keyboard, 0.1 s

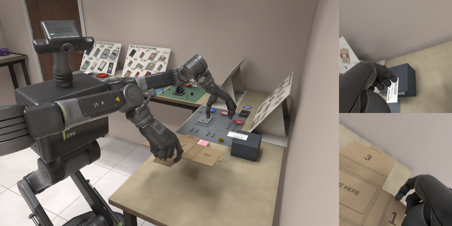R -10 450 627, 3 99 12, 89 3 -45, 34, tips 15 15 122, 15 82 121, 7 45 63, -10 43 56, -22 41 51. L 203 423 875, 0 100 0, -100 0 2, 74, tips 15 -4 125, 21 -93 126, 4 -93 125, -12 -93 122, -28 -93 107. Base. Camera 633, 0 43 90, 100 0 0

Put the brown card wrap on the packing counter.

R> d6 f23 w4 q1 x15 L> a4 f13 w6 q5 z2 index 0 0 1
